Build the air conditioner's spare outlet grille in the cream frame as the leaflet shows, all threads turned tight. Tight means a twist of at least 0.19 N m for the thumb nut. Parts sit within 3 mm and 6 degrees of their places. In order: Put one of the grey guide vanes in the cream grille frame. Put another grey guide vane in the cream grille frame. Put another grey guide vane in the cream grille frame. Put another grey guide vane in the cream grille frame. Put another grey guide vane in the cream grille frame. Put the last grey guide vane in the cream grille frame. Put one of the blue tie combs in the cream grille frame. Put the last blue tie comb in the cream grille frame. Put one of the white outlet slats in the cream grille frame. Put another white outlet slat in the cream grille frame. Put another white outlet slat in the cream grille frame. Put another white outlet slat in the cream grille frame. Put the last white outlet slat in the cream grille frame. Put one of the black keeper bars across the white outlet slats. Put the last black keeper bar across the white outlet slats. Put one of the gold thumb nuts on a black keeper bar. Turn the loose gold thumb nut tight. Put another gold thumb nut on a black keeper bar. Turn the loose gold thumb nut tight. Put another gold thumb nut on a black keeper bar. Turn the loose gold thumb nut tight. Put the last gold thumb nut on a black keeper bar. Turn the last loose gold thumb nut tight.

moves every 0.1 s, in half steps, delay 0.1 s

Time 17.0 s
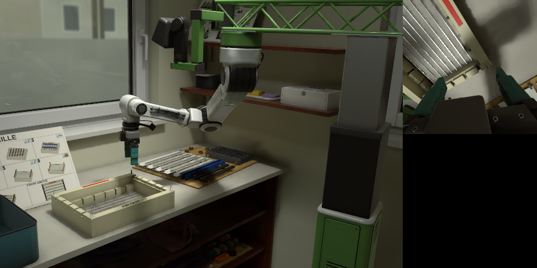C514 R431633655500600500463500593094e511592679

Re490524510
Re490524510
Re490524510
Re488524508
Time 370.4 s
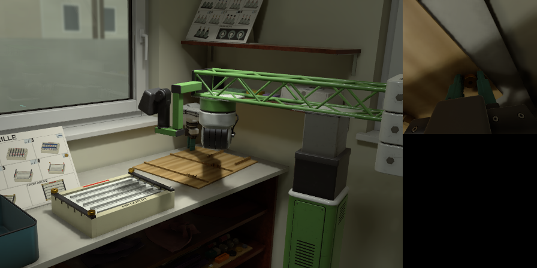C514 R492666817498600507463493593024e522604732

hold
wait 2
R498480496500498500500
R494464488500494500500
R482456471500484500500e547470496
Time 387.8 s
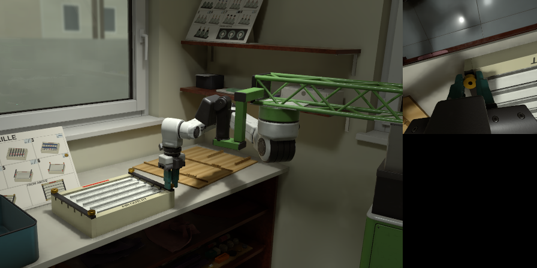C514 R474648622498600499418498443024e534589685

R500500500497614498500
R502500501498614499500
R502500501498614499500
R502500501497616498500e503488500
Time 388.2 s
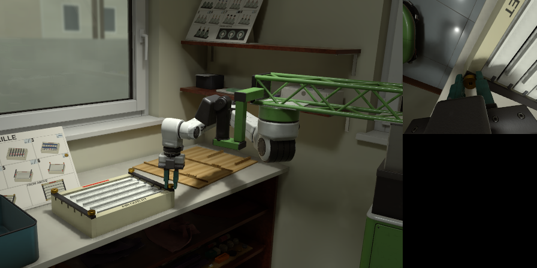C514 R474648622498600498403498523024e534586685

R502500501497616498500
R503500500498614496500e500482497
R504500501498614496500
R504500501498614496500
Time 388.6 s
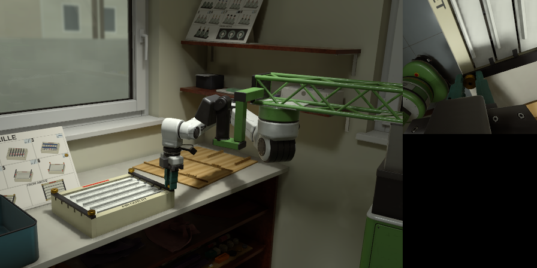C514 R473648622498600498451500587024e535584684

R504500501497616498500e501480496
R504500498497616498500
R504500498497614498500
R504500498497614498500
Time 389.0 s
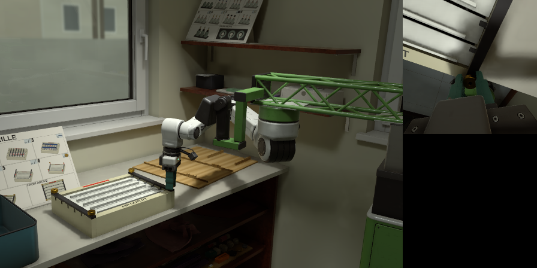C514 R473649622497600499523502597024e535580684

R504500498497614498500e500486497
R504500498497614498500
R504500498497614498500e501480496
R502500497497612498500
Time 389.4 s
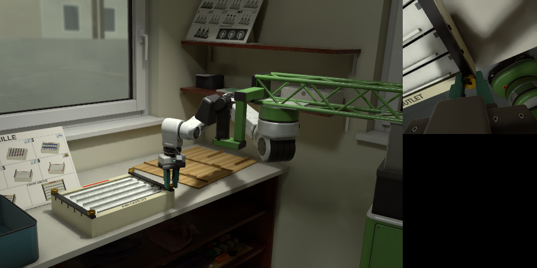C514 R474649622498600499592502540024e535577683

R502500497497578498500
hold
R502500497497506500500
hold
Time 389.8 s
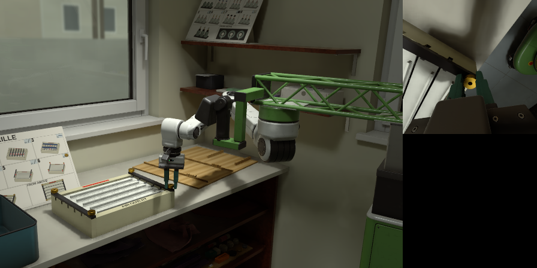C514 R474649622498600499600502496024e535575683

R500500500500500500500
hold
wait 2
R500500500500498500510
R500500500500498500507
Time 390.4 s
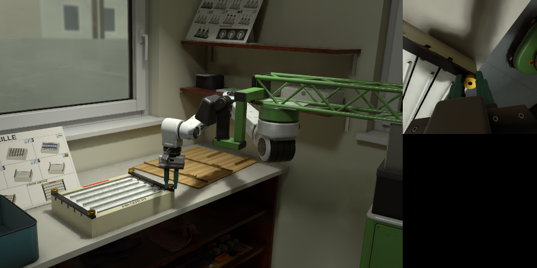C514 R474649622498600499600502495024e535575683

R500500500500500500500
hold
hold
R501498498500470500500
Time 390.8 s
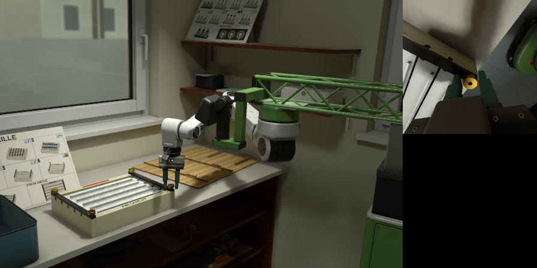C514 R474649622498600499600502495034e535575683

R502498497502426501500
R501500498502396501500e500512503
R500500500502386501500
R500500500502386501500
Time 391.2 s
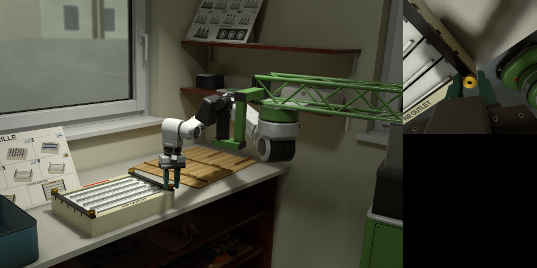C514 R474649622498600499596502529031e535577683

R500500500502386501500e499516504
R500500500503386502500
R501500498503384502500
R501500498502384501500e499514502
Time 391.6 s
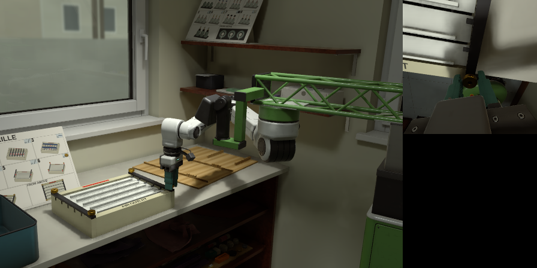C514 R474649622498600499533502594031e535581684

R500498500502386501500
R500498500502386501500e499512502
R500500500503386502500
R500500500503386502500e500506500
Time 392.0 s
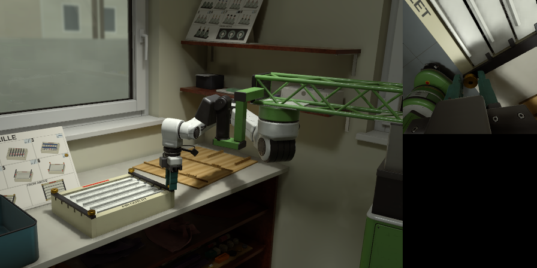C514 R474649622498600498461501592031e535584684

R500500500502384501500
R500498500502384501500
R500498500502386501500e499512502
R500500500503386502500
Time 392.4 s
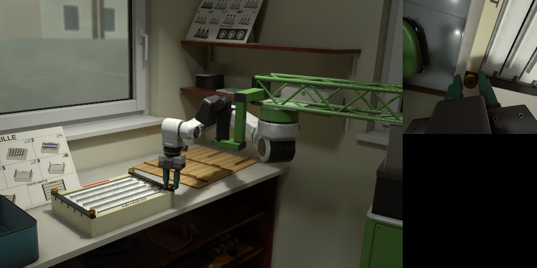C514 R474649622498600498403499523031e535587685

R500500500503386502500e499510502
R501500498502384501500
R501500498502384501500e500506500
R500500500502386501500
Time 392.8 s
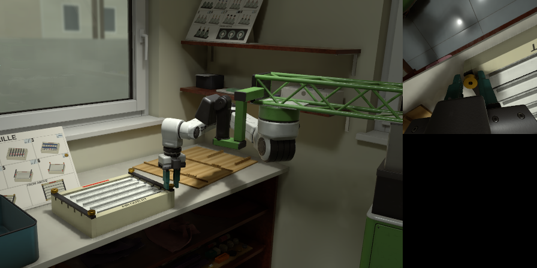C514 R474649622498600498418498443031e534589685

R500498500503386502500
R500498500503386502500e499512502
R500500500502386501500
R500500500502386501500e500504500
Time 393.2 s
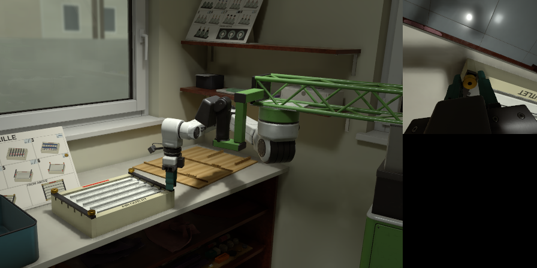C514 R474649622498600499487499401031e534592685

R500500500502386501500
R500498500502414501500
R500500500500458500500
hold
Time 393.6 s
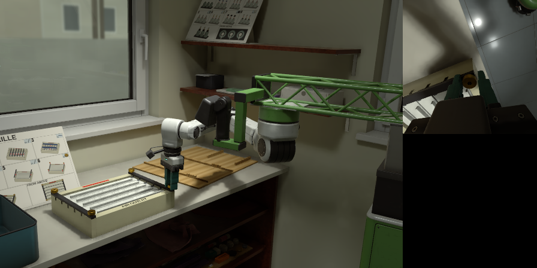C514 R474649622499600499554500416031e534593685

R502500501500500500489
hold
hold
hold
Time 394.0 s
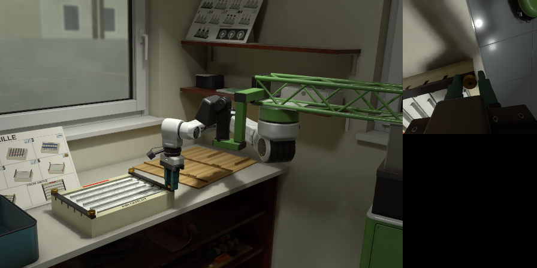C514 R474649622499600499562500422031e534594685

hold
hold
hold
R501498498500528500500
R501498498498574499500e500492500
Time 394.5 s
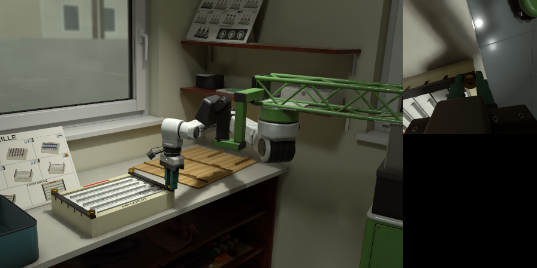C514 R474649622498600499561500420024e534594685

R501500498498604499500
R501500498498614499500e502488501
R501500498497616498500
R501500498497616498500e503484500
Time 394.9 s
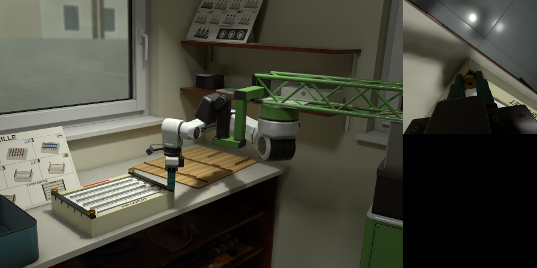C514 R474649622498600499502499400024e534592685

R501500498497614498500
R500500500498614499500
R500500500498616499500e500490500
R500500500498616499500
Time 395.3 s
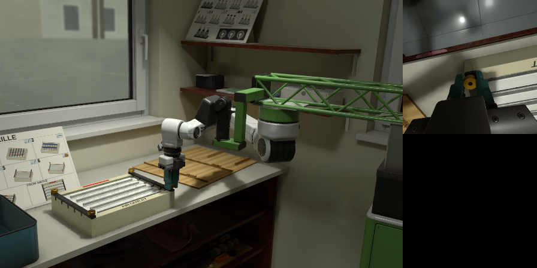C514 R474649622498600499421498439024e534590685

R500500500498614499500e503484500
R500500500497614498500
R502500501497616498500
R502500501498616499500e503484500
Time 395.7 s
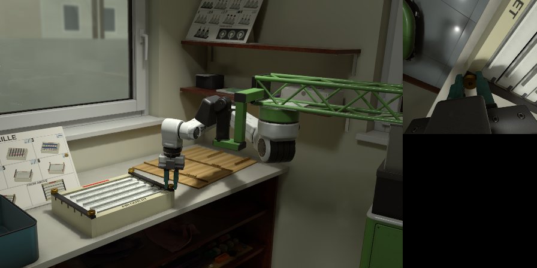C514 R474649622498600498402499518024e534587685

R502500501498614499500
R503500500497614498500
R503500500497614498500e500486497
R503500500498616496500
